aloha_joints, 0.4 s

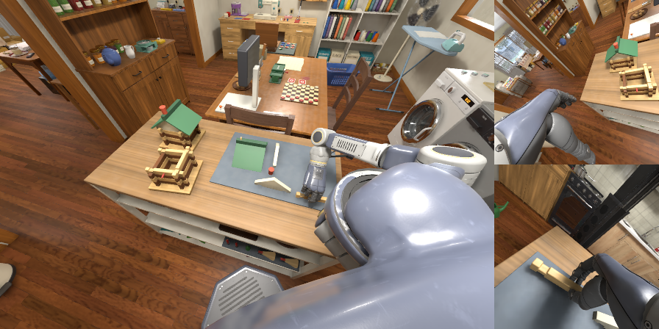R joints 86 79 -113 80 107 -99 -143, 256 -421 41, -6 4 -100, -75 66 7, 11, tips 15 34 124, 24 60 126, 7 60 125, -10 41 62, -21 40 56. L joints 61 95 -42 97 79 -107 30, 465 305 428, 0 0 -100, -100 0 0, 96, tips 15 12 123, 21 -106 124, 4 -106 125, -13 -107 122, -28 -104 102. Torso joints 630. Base. Head -28 51. Camera 100 -37 645, 55 -30 -78, -47 -88 0
[1.068, 1.652, -0.725, 1.692, 1.371, -1.864, 0.520, 1.00, 0.015, 0.012, 0.123, 0.021, -0.106, 0.124, 0.004, -0.106, 0.125, -0.013, -0.107, 0.122, -0.028, -0.104, 0.102, 1.492, 1.378, -1.970, 1.402, 1.873, -1.723, -2.504, 0.11, 0.015, 0.034, 0.124, 0.024, 0.060, 0.126, 0.007, 0.060, 0.125, -0.010, 0.041, 0.062, -0.021, 0.040, 0.056, 0.630, 0.000, 0.000, 0.000, -0.493, 0.895]

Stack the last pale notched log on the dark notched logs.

[1.067, 1.651, -0.726, 1.691, 1.370, -1.863, 0.520, 1.00, 0.015, 0.012, 0.123, 0.021, -0.106, 0.124, 0.004, -0.106, 0.125, -0.013, -0.107, 0.122, -0.028, -0.104, 0.102, 1.504, 1.493, -1.875, 1.495, 1.998, -1.796, -2.395, 0.00, 0.017, 0.051, 0.118, 0.023, 0.051, 0.123, 0.006, 0.051, 0.121, -0.010, 0.042, 0.057, -0.021, 0.041, 0.053, 0.630, 0.000, 0.000, 0.000, -0.491, 0.893]
